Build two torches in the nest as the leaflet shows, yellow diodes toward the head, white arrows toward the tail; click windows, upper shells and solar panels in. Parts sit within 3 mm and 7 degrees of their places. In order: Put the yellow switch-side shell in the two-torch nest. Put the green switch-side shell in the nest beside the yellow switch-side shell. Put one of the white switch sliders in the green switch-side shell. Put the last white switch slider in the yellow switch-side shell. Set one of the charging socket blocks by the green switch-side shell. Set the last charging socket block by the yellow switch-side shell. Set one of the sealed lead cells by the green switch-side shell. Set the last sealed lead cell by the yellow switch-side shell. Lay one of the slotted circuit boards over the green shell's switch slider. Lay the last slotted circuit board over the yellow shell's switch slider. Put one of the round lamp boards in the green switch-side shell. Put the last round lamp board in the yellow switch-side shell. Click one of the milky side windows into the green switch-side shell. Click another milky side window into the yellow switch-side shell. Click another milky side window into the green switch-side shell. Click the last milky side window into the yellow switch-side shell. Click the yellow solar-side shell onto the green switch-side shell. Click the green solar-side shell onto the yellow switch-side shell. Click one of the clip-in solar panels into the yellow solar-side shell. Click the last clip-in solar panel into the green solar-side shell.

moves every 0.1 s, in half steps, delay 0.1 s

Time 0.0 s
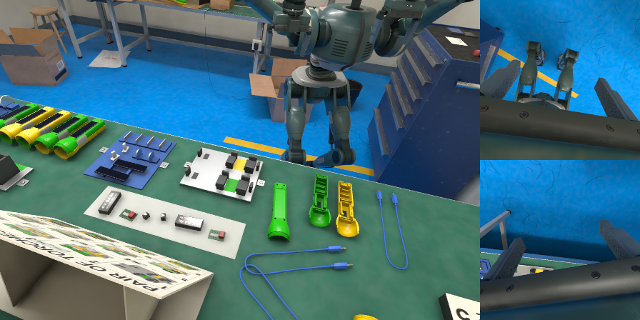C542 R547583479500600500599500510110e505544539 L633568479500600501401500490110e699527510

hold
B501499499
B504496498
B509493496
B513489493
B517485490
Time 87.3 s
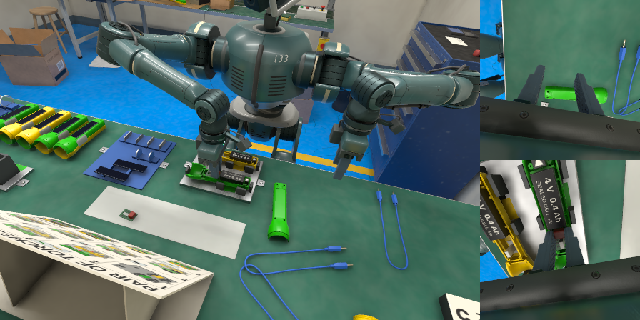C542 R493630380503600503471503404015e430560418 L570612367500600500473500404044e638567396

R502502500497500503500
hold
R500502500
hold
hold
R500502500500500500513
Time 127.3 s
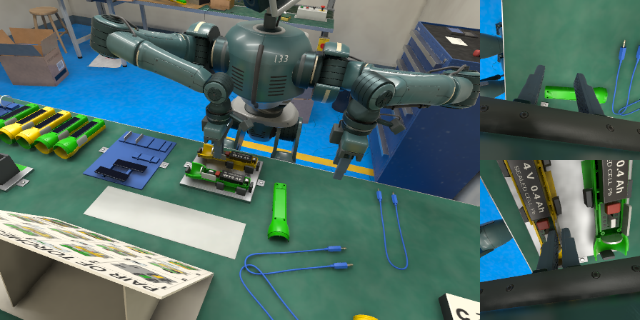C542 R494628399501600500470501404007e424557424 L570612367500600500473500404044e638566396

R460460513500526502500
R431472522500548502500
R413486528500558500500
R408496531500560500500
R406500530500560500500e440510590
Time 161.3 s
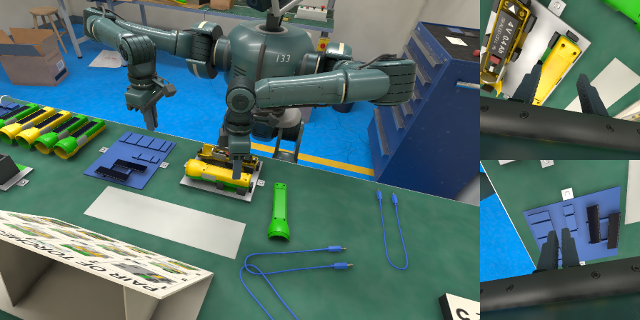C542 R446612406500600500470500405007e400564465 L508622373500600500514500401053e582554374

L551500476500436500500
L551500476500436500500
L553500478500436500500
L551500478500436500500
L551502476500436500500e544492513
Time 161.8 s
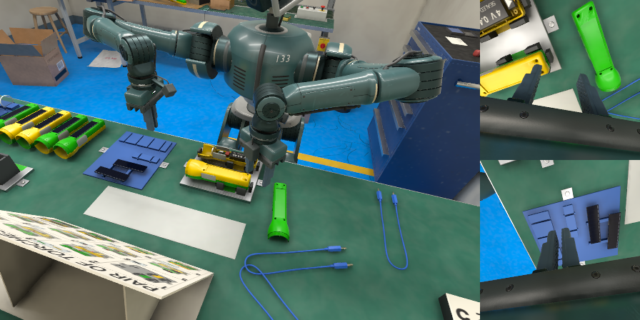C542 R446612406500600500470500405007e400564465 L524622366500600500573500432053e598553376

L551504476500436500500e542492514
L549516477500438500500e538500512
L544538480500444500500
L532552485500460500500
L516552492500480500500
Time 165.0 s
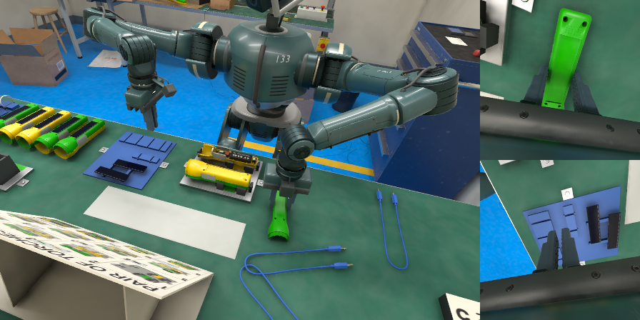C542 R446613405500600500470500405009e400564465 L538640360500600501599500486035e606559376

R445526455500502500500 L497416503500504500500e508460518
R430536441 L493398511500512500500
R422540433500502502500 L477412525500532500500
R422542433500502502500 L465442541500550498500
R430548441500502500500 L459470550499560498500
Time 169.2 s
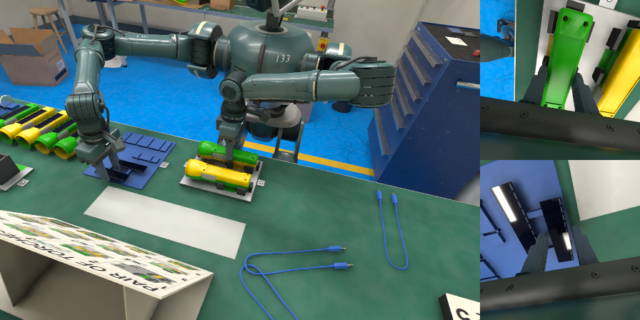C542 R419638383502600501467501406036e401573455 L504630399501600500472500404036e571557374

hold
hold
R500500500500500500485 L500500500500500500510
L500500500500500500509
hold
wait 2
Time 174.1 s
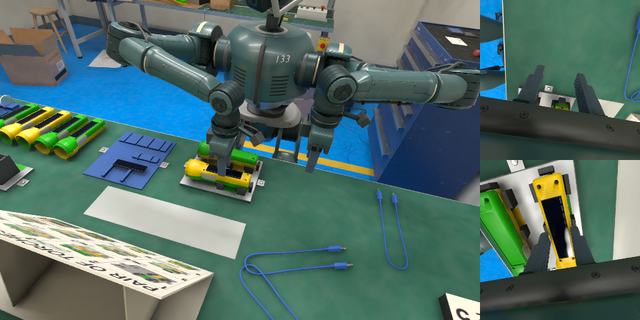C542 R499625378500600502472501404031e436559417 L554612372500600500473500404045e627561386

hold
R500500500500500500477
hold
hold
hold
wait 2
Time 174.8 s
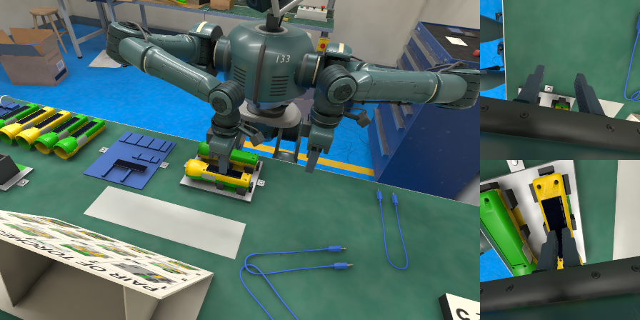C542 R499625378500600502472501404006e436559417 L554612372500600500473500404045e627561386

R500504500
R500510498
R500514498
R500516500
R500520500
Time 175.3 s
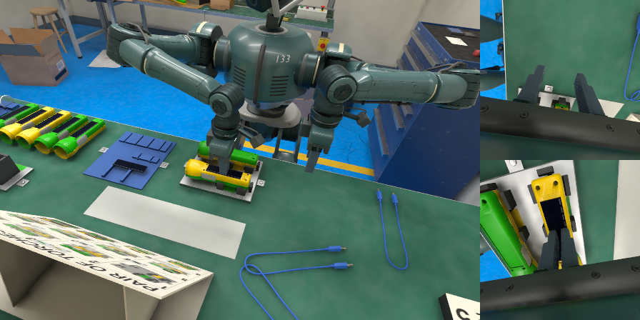C542 R499626378500600502472501404006e436560417 L554612372500600500473500404045e627561386

R500526500
R500532500
R500536500 L500502498500500500500
R500540502
R500538500
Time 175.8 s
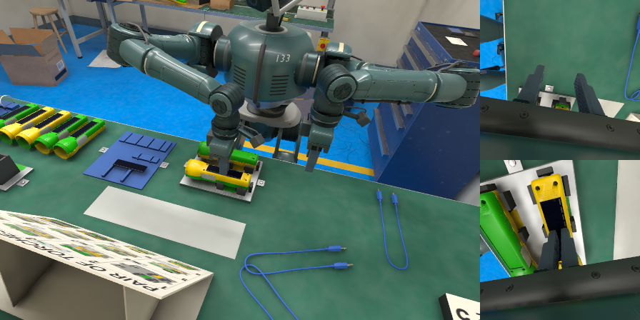C542 R499626378500600501472500404006e436561417 L554612373500600500472500404045e627561386

R500532500
R500520500
R500508500
R500496500
R500490500
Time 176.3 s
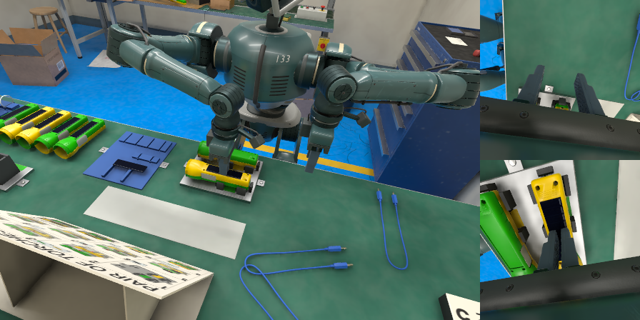C542 R499626378500600501472501404006e436561417 L554613372500600500473500404045e627562386

R500490500
hold
hold
hold
R491476502498500500530
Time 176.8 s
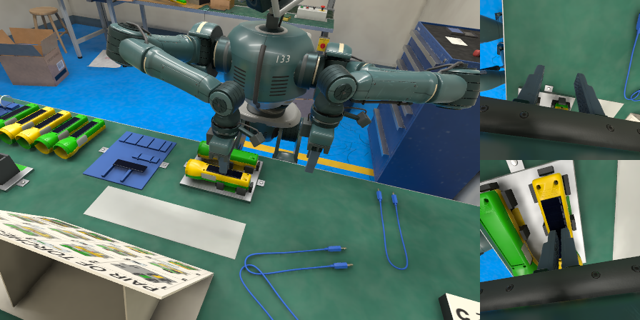C542 R499625378500600502472501404006e436560417 L554612372500600500473500404045e627561386

R474456504
R435464513498500500500
R396486520
R374498524500502500500e413506575
R374500524e421510579
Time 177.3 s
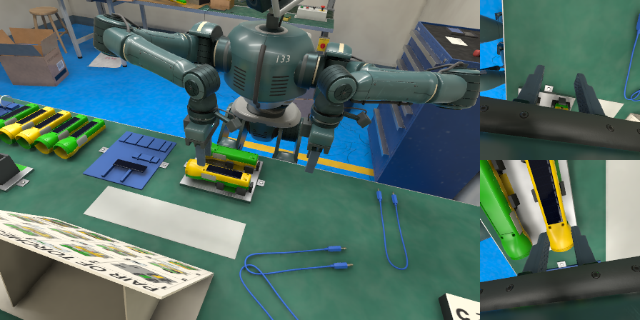C542 R478618382500600500472500404036e421558430 L554612372500600500472500404045e627561386

R376500525e431516580
R374500524e439520582
R372500524e447522582
R376502525e456524578
R383512523e464528571
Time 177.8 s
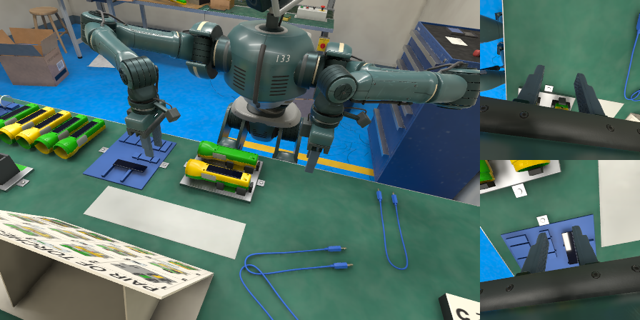C542 R447618388500600500472500404036e406563448 L554612372500600500473500404045e627561386

R394524519502502500500e473526559
R424546514
R456562510500500500500
R483558504
R496546501500500500500
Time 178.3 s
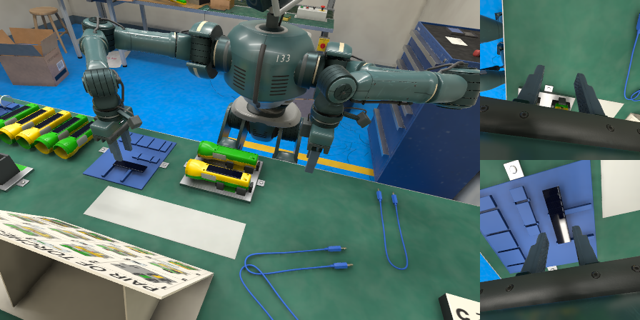C542 R426630392501600500471500404036e399571462 L554612372500600500473500404045e627561386

R500526500
hold
hold
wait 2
R500508500
R500516498500498500500
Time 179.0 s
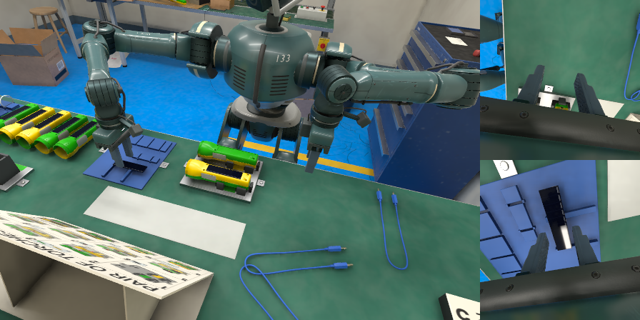C542 R426634392501600500471500404036e399572462 L554612372500600500473500404045e627561386

R502522500
R502520500
R500512500
hold
hold
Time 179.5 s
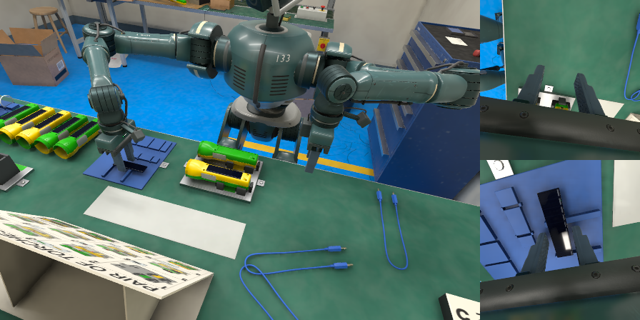C542 R426638392501600500472500404036e399574462 L554612372500600500472500404045e627561386

hold
R500500500500500498486
hold
R500500500500500500500
hold
R500500500500500500495
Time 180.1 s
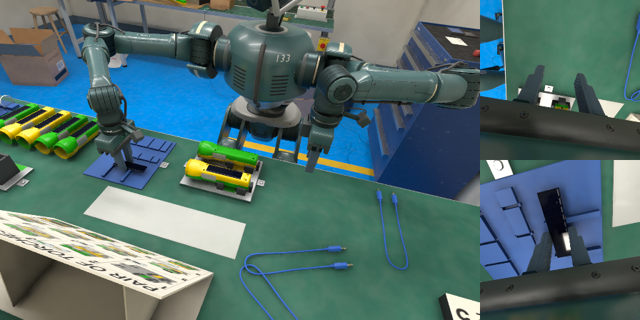C542 R426638392502600500472501404025e399574462 L554612372500600500473500404045e627561386

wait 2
R500478500
R502450500500500502500
R510420500
R526406502e510460492
R561424505
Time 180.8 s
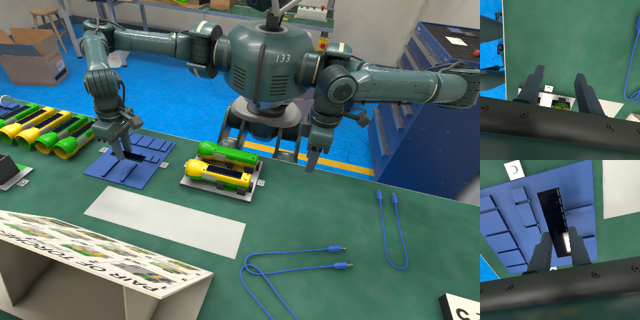C542 R429622392501600500472500404025e400569462 L554613372500600500473500404045e627561386

R595454509500500502500
R611480511
R616494512
R618500513e530472444
R620502513e540468438
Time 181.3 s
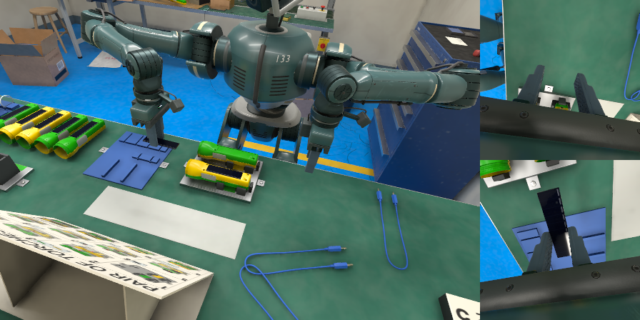C542 R455616395499600500472500404025e404563453 L554612372500600500473500404045e627561386

R618500513500502498500e547472433
R618500513e554474431
R616500512e565472430
R614502512e570474433
R604514511 L500500500
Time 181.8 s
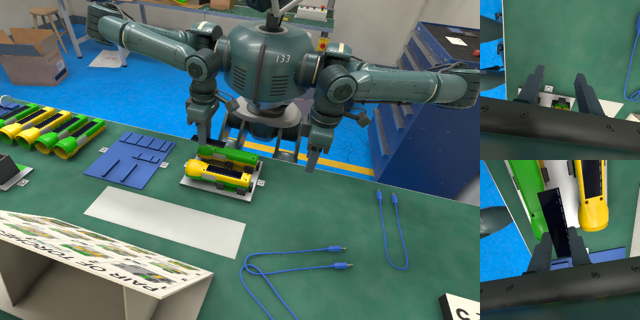C542 R490616399499600500471500404025e423553430 L554612372500600500473500404045e627561386

R584528509
R550538504501500496500
R520538503
R502526500
hold
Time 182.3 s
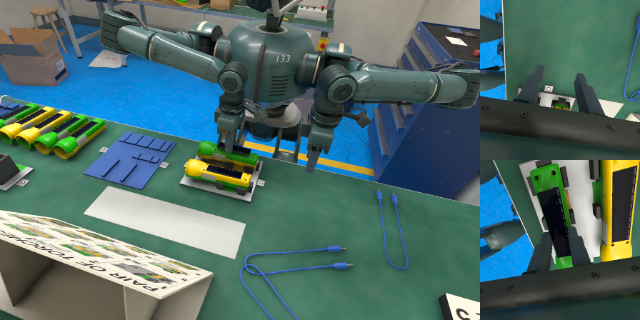C542 R502625401501600501471501404025e432555422 L554612372500600500472500404045e627561386

hold
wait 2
R500506500
R502512500498498500500
hold
R500502500
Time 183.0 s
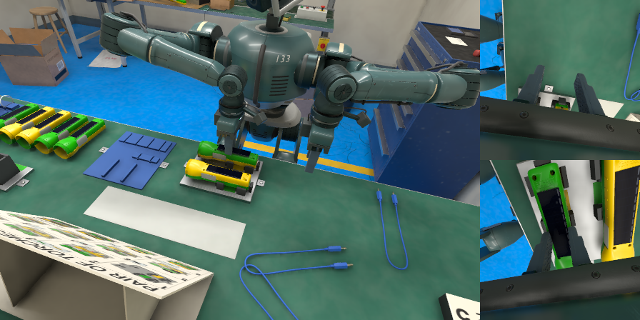C542 R502626401501600500472500404025e432556421 L554612372500600500473500404045e627561386

hold
hold
hold
hold
R500500500500500500510
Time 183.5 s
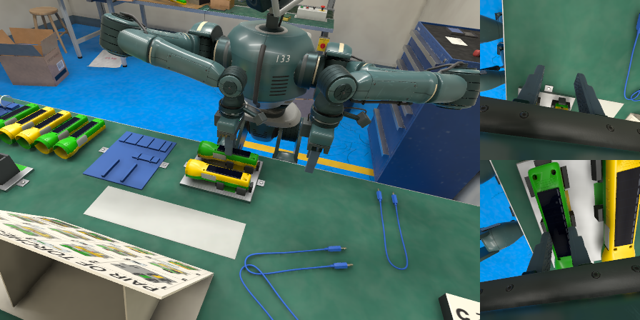C542 R502626400501600500472500404025e432556421 L554612372500600500473500404045e627561386

R500500500500500500505
hold
hold
R500498500
R500494500
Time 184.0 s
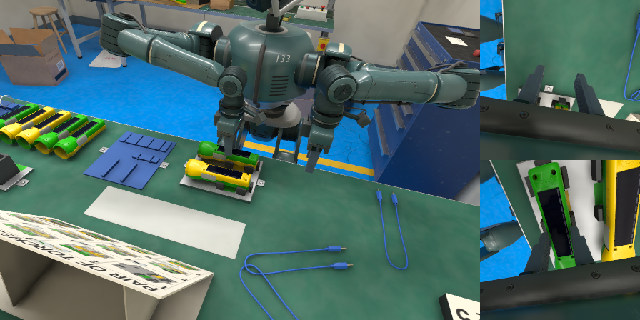C542 R502626401501600500472500404030e432556421 L554612372500600500473500404045e627561386

R500490500
R500492500
hold
hold
R500500500500500500478
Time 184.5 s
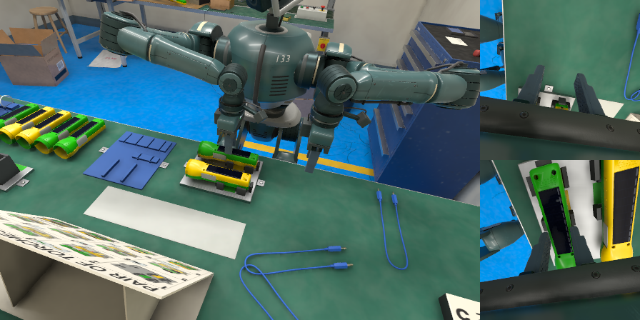C542 R502625400501600500472500404030e431555422 L554612372500600500473500404045e627561386

hold
hold
hold
hold
hold
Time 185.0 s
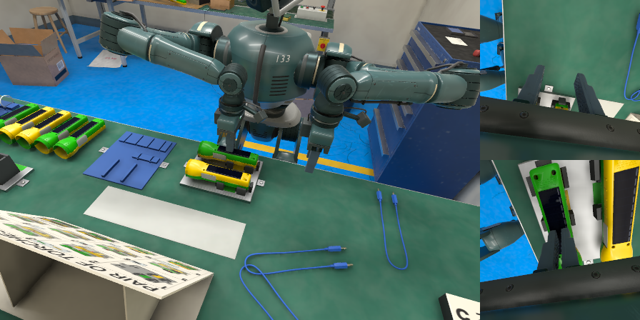C542 R502625400501600500472500404006e431555422 L554612372500600500473500404045e627561386

hold
R504502499
R514502495
R516506496
R511510499
R502514499
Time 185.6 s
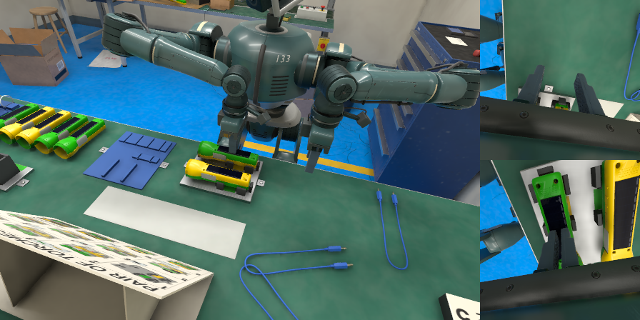C542 R505626400501600500472500404006e433556420 L554612372500600500473500404045e627561386

R500516498
R500522500
R500528500
R500532500
R500536498502500500500
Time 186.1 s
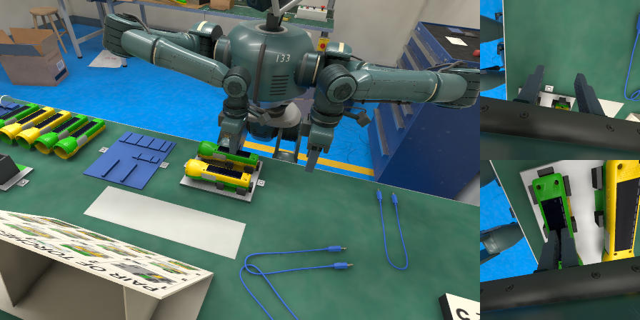C542 R505626400501600499472499404006e434556420 L554612373500600500472500404045e627561386

R500538498
hold
R500532498
R500520500e502502499
R500508498
R500494498
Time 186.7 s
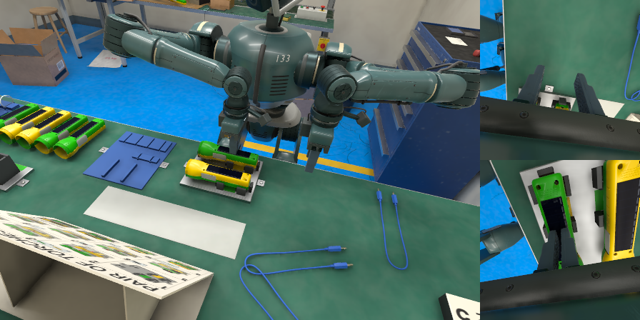C542 R505626400500600500472500404006e434555420 L554613372500600500473500404045e627562386

R500490498
R500492500
hold
hold
R498494500500500500534
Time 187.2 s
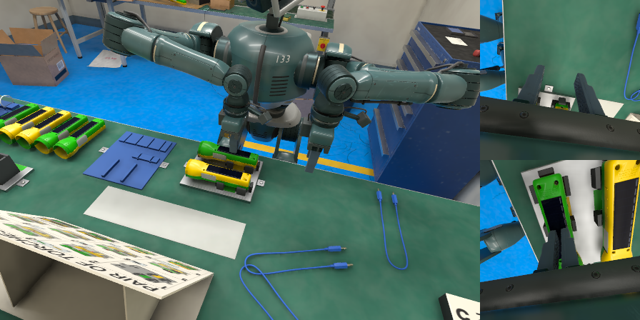C542 R505625400501600500472500404006e434555420 L554612372500600500473500404045e627561386

R492470500
R479444501
R443442504
R407456508500500502500
R386476511
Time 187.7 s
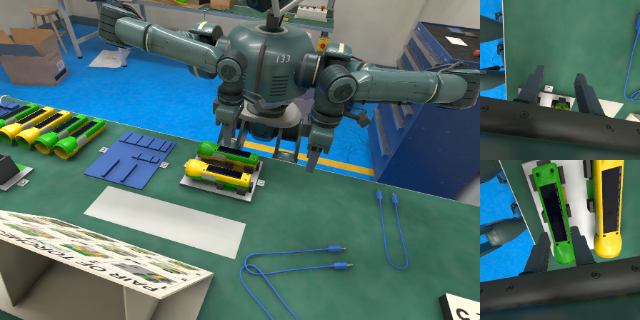C542 R496614400501600500472500404039e424552430 L554612372500600500473500404045e627561386

R379492513e417520586
R377502513e426526591
R377502513
R380502511
R386502511
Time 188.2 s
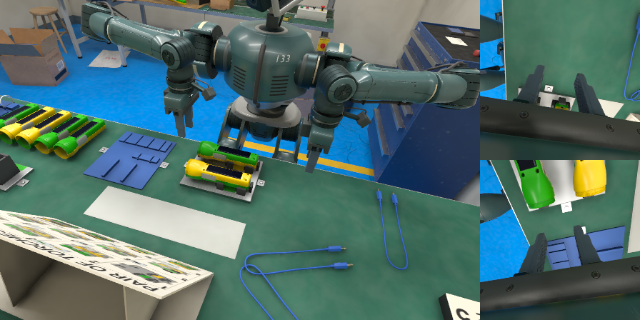C542 R463612404501600499472500404040e404561455 L554612372500600500472500404045e627561386

R411502509
R443500506
R473500502
hold
hold
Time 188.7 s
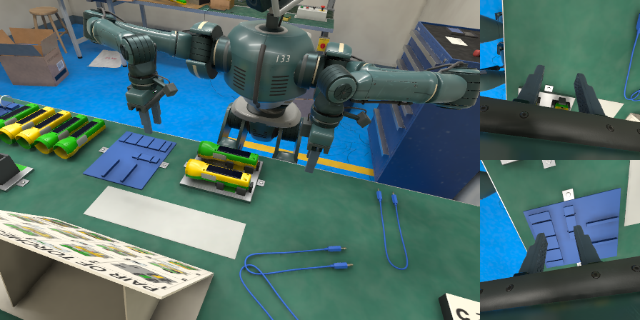C542 R446612406500600500472500404040e400565465 L554612372500600500473500404045e627561386

R500500500
hold
hold
hold
hold
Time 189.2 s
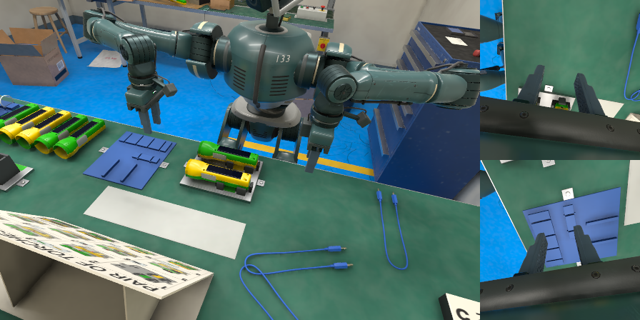C542 R446612406500600500472500404040e400565464 L554612372500600500473500404045e627561386

hold
hold
hold
hold
hold
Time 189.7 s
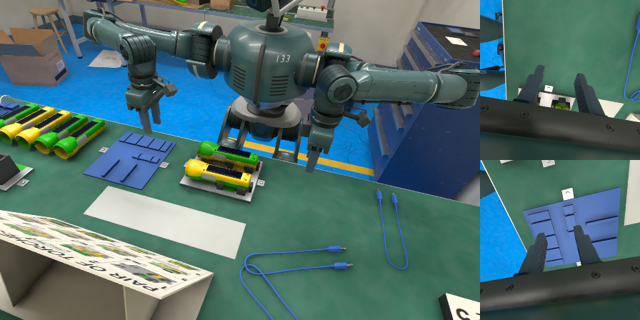C542 R446612406500600500472500404040e400565464 L554612372500600500473500404045e627561386

done
